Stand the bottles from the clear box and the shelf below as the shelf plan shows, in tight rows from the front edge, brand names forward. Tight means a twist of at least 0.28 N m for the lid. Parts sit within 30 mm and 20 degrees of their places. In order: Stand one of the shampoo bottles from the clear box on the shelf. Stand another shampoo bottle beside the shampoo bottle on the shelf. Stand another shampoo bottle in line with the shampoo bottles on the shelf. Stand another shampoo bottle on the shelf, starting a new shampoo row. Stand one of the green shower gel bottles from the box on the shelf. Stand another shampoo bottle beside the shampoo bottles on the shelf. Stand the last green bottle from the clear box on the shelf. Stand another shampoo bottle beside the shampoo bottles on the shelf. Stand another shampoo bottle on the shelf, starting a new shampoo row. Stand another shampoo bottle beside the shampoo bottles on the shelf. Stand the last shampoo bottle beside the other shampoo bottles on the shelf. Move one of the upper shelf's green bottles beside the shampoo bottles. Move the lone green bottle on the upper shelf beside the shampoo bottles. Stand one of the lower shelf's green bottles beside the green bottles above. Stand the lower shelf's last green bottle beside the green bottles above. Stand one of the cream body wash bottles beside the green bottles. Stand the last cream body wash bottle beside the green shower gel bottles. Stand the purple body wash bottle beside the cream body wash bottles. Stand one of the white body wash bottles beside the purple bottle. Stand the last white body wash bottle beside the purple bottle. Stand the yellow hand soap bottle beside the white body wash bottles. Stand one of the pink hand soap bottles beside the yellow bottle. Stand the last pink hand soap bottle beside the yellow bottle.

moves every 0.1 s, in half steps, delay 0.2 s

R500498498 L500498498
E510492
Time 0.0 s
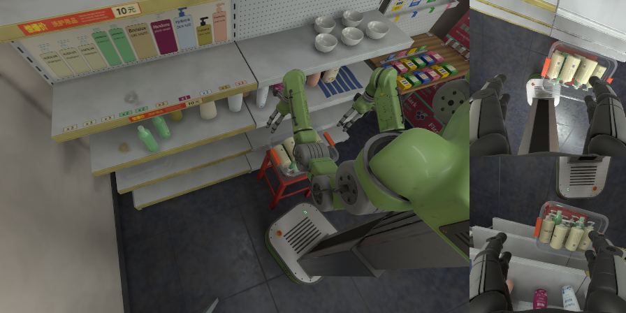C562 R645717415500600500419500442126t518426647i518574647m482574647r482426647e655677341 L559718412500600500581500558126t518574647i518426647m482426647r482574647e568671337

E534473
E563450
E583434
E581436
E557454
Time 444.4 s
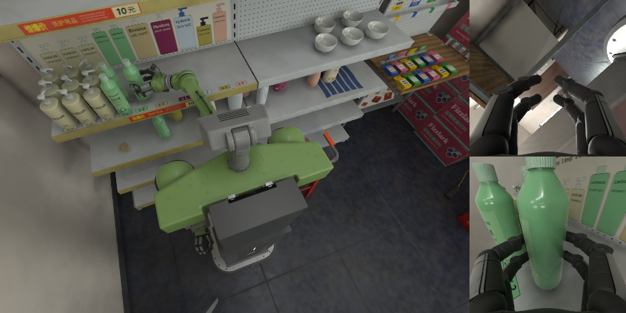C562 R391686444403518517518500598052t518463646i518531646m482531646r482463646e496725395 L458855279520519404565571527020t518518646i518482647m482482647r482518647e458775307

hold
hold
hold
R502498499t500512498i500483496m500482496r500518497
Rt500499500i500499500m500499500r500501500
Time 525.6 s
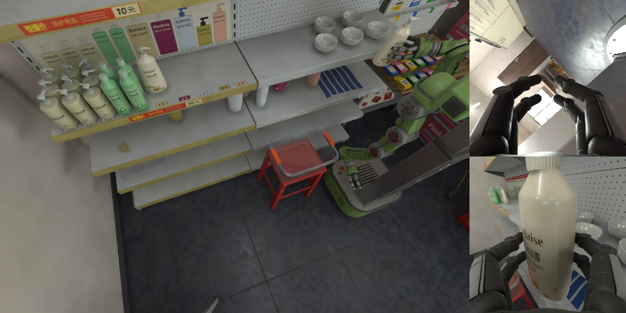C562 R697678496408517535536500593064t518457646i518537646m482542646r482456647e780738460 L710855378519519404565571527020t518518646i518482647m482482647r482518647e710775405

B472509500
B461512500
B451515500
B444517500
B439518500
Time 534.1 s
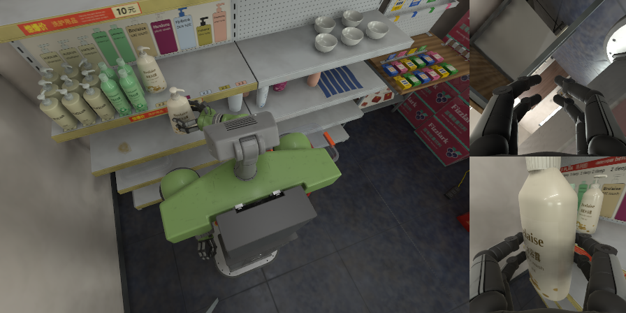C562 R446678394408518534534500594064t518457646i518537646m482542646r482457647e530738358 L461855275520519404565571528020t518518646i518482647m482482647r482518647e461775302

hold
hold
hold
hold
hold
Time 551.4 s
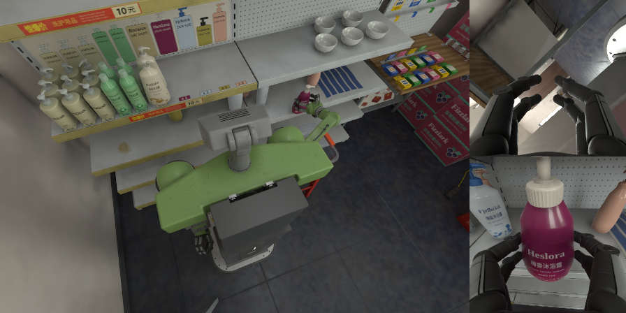C562 R608754476465536587592497539069t518456646i518542646m482552646r482448647e574752372 L458855279520519404565571528020t518518646i518482647m482482647r482518647e458775306

R586420424524524482500
R583416421524528484500
R577412419522530488500
R569406419521532492500
R560398422518532495500
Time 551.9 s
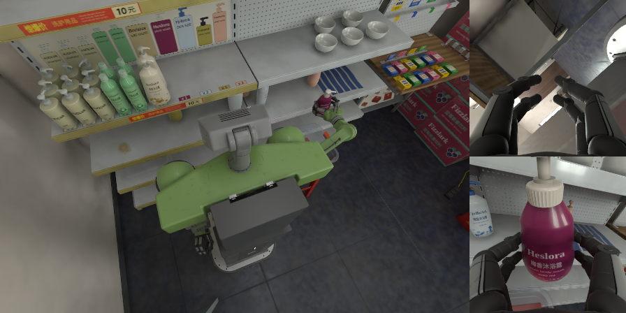C562 R631736457488520597596478516069t518456646i518542646m482552646r482448647e574752363 L459855279520519404565571528020t518518646i518482647m482482647r482518647e458775306

R540384437516532503500
R517370457516530509500
R481370492510524514500
R448380526506514514500
R419398553501506511500
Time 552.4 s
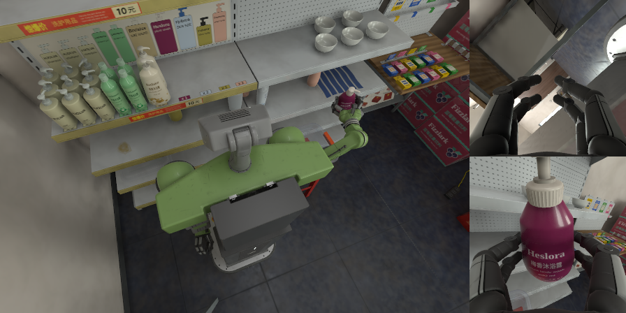C562 R643709441515507599597480486069t518456646i518542646m482552646r482448647e573748360 L459855279520519404565571528020t518518646i518482647m482482647r482518647e458775306

R411420558498500508500
R440452538
R476480511
hold
hold
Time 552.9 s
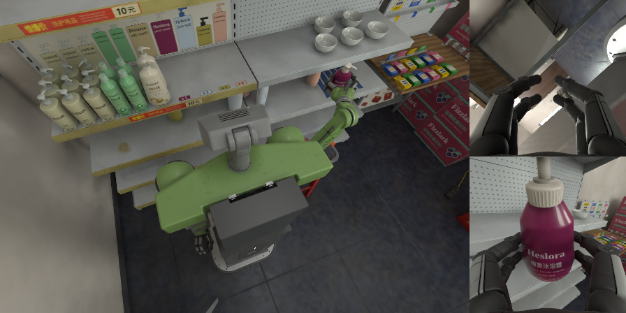C562 R627690453518510598598488483069t518456646i518542646m482552646r482448647e571741365 L458855279520519404565571528020t518518646i518482647m482482647r482518647e458775306

R499494498
hold
R473482513500498500500
R431464535498496501500
R394448551498494501500
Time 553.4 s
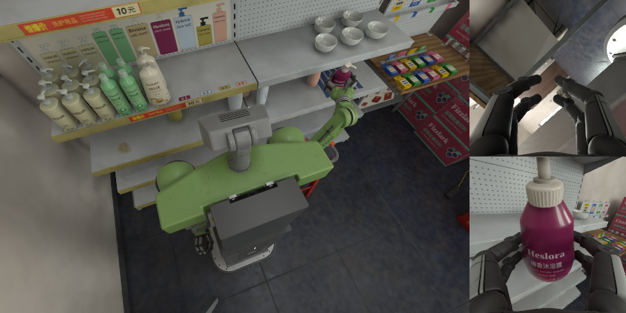C562 R627690453518510598598488483069t518456646i518542646m482552646r482448647e571741366 L459855279520519404565571528020t518518646i518482647m482482647r482518647e458775306

R379446553496494501500
R377450546496494501500
R376452537498492499500
R374456528500492500500
R370456521500492500500
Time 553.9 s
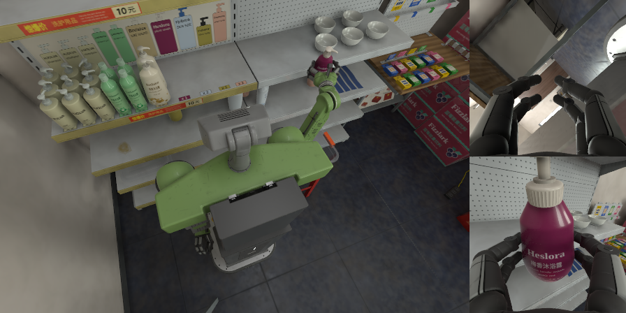C562 R599678466514514598599489488069t518456646i518542646m482552646r482448647e564734373 L458855279520519404565571528020t518518646i518482647m482482647r482518647e458775306

R366458513500492500500
R365462504502490501500
R365466496501490502500
R366468488499488504500
R365472482498488506500
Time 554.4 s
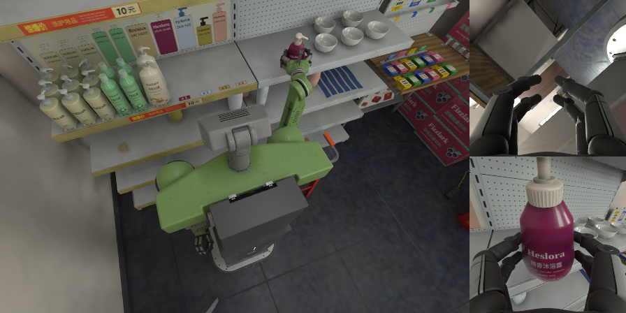C562 R565669471507514599599489495069t518456646i518542646m482552646r482448647e552731381 L458855279520519404565571528020t518518646i518482647m482482647r482518647e458775306

R365478475498486506500
R367484470496486505500
R369490464494484505500
R368494459492482506500
R369498456490482505500
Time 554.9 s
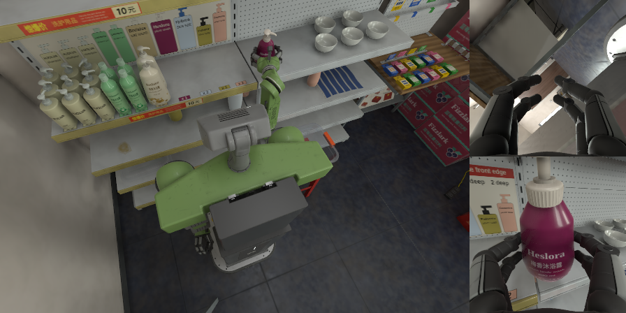C562 R530664466496517598600494505069t518456646i518542646m482552646r482448647e536728384 L458855279520519404565571528020t518518646i518482647m482482647r482518647e458775306

R373502450491482503500
R376506447489482503500
R377510443489480503500
R378512440489480501500
R381514436490480499500
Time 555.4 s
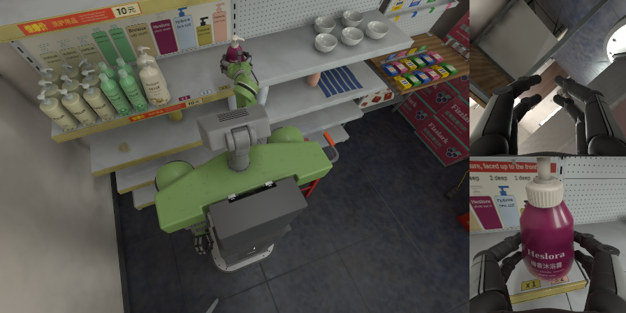C562 R496666454481526595598499520069t518456646i518542646m482552646r482448647e520724378 L458855279520519404565571528020t518518646i518482647m482482647r482518647e458775306

R385516433490482499500
R386520429490482497500
R388522428490480497500
R400520430492482498500
R419518437494486498500
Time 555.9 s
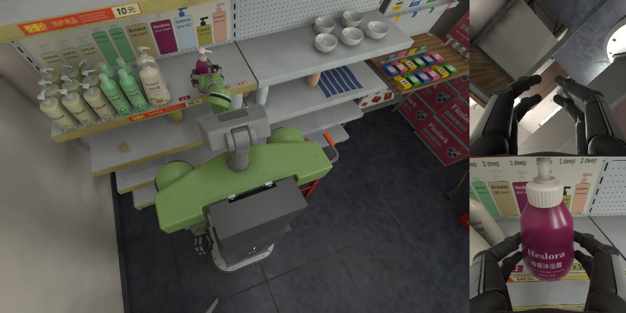C562 R464671437467535588594500535069t518456646i518542646m482552646r482448647e509721368 L458855279520519404565571528020t518518646i518482647m482482647r482518647e458775306

R446512456496490499500
R477504478
hold
hold
R504496499
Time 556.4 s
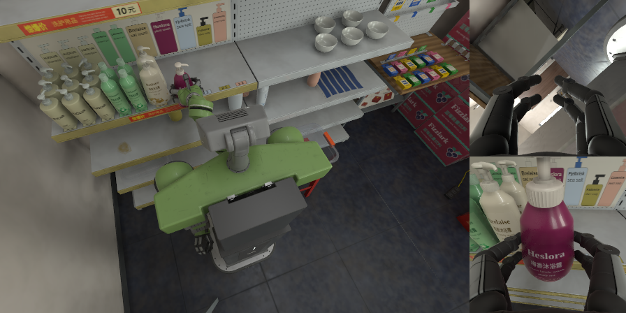C562 R448675426460539583590500543069t518456646i518542646m482552646r482448647e505720363 L458855279520519404565571528020t518518646i518482647m482482647r482518647e458775306

hold
hold
R505496497
hold
hold
hold
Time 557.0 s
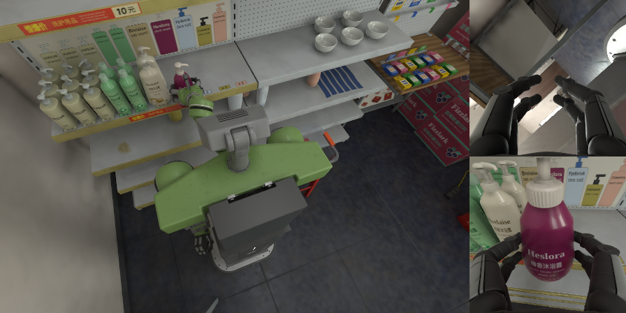C562 R448676426460539583590500544069t518456646i518542646m482552646r482448647e505720364 L458855279520519404565571528020t518518646i518482647m482482647r482518647e458775306

hold
R496500511e493504510
R490506526e485506521
R484510539500498500500
R481510547
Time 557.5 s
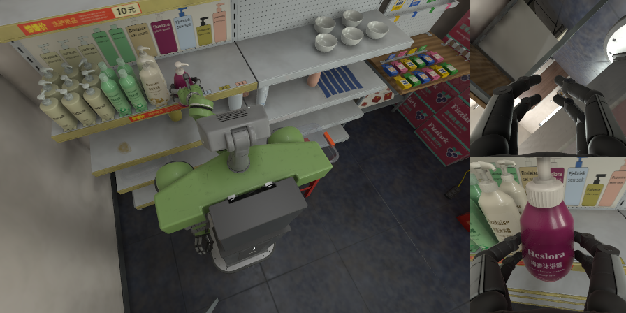C562 R447677429460539583590500544069t518456646i518542646m482552646r482448647e504721365 L458855279520519404565571528020t518518646i518482647m482482647r482518647e458775306

R480512550
R481510549500500500500
R483508541
R486504533
R489504524
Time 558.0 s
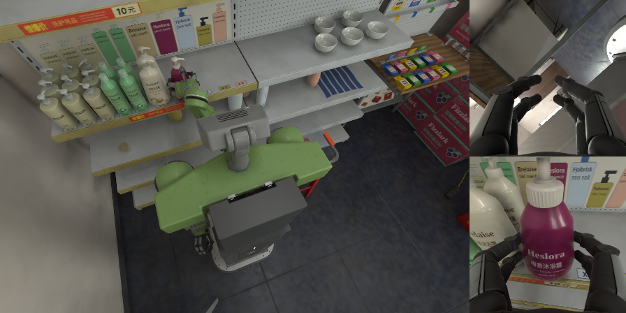C562 R441680442459540582590500544069t518456646i518542646m482552646r482448647e502721372 L458855279520519404565571528020t518518646i518482647m482482647r482518647e458775306

R493504517
R498506508
R502506501
hold
hold
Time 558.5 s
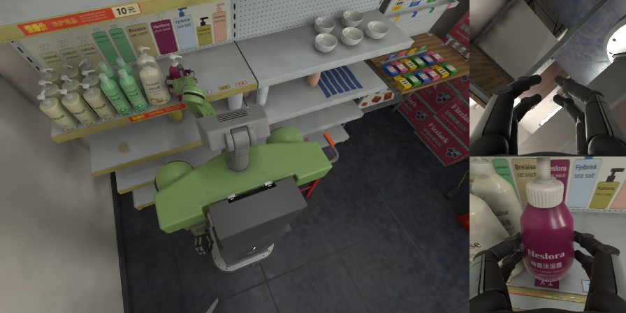C562 R438683446459539582590500544069t518456646i518542646m482552646r482448647e502722374 L458855279520519404565571528020t518518646i518482647m482482647r482518647e459775306

hold
R502496499
hold
hold
hold
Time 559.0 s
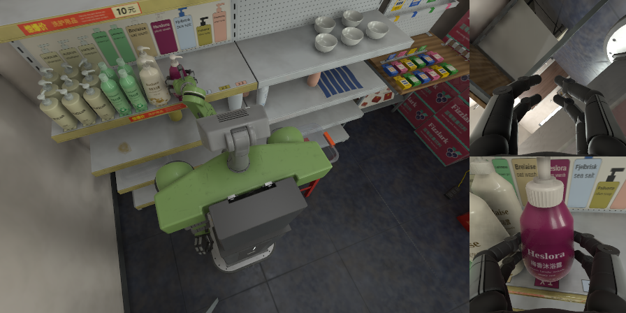C562 R439683446459540582590500544069t518456646i518542646m482552646r482448647e502722374 L458855279520519404565571528020t518518646i518482647m482482647r482518647e458775306

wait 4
Rt500527495i500459488m500455492r500546491
R502498499t500513499i500479497m500478499r500523499
Rt500499500i500500501m500500501r500500501
Ri500501500m500501500r500499500
R503498497t500499500i500501500m500501500r500499500
Rt500499500i500501500m500501500r500499500
Rt500497500i500502500m500502500r500497500
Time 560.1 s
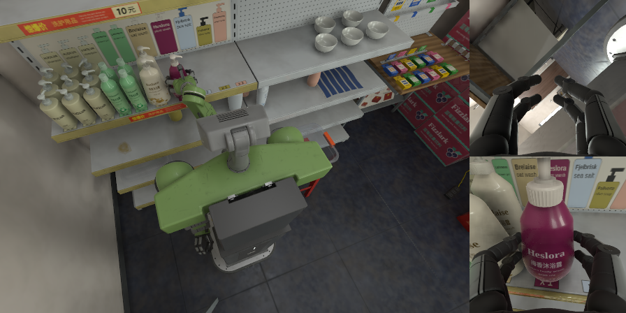C562 R439682446459539582590500544075t518454646i518545647m482554647r482446647e502722374 L458855279520519404565571528020t518518646i518482647m482482647r482518647e458775306

Rt500488500i500513499m500508500r500492500
Ri500515499
Rt500493500i500510500m500504500r500496500
Ri500503500m500499500r500501500
Ri500499500m500497500r500503500
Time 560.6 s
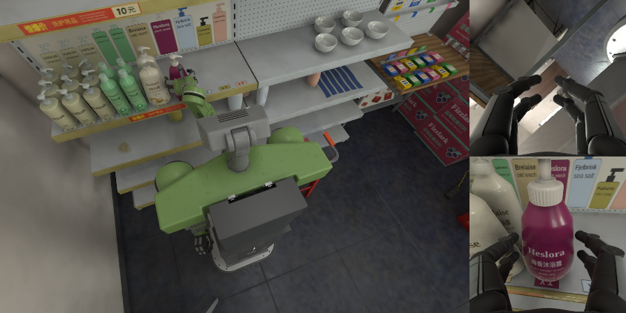C562 R439682446459539582590500544099t518443647i518557647m482561647r482439647e502722374 L458855279520519404565571528020t518518646i518482647m482482647r482518647e458775306

Rm500496500r500503500
R507498490
R515500473
R524498455r500501500
R531494440
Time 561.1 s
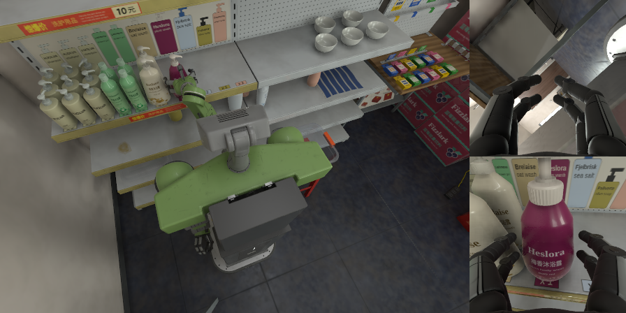C562 R439683445459539582590500544099t518442647i518558647m482558647r482442647e503722373 L458855279520519404565571528020t518518646i518482647m482482647r482518647e458775306

R539492428500498500500
R544492419
R540492433496492501500
R530494457493482504500
R524496482490474505500
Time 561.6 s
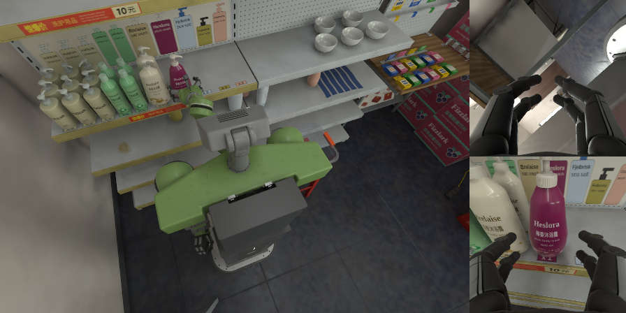C562 R448681428458539582589500546099t518442647i518558647m482558647r482442647e508726364 L458855279520519404565571528020t518518646i518482647m482482647r482518647e458775306

R523496501489468507500
R525496508491466508500
R529496507496466507500
R536496505499468504500
R541496504501468502500
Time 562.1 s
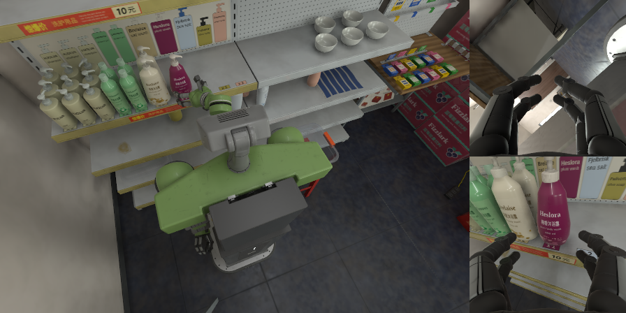C562 R453681425436541565574509567099t518442647i518558647m482558647r482442647e517727371 L458855279520519404565571528020t518518646i518482647m482482647r482518647e458775306

R545498503504468501500
R546498501506466500500
R548498500509466499500
R553496497511466499500
R557498497511464499500
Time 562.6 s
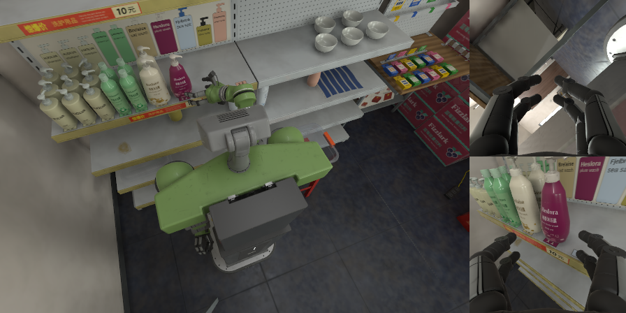C562 R464680426419538545551507586099t518442647i518557647m482558647r482442647e529729379 L458855279520519404565571528020t518518646i518482647m482482647r482518647e458775306

R560500495510464501500
R566500497510464503500
R571498499508464507500
R581500502507466512500
R593502504504468516500
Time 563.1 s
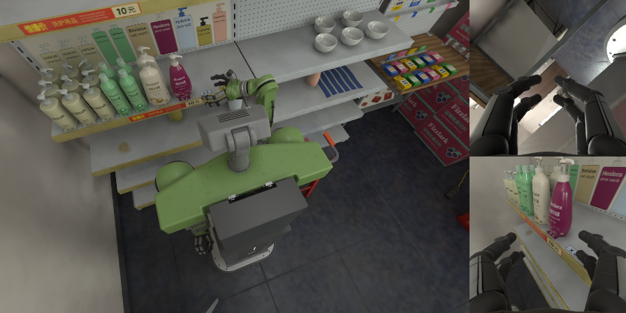C562 R480680424408534522522498597099t518442647i518557647m482558647r482442647e543730383 L458855279520519404565571528020t518518646i518482647m482482647r482518647e458775306

R594506506499474518500
R587508508496482520500
R561508506495488515500
R527504502
hold
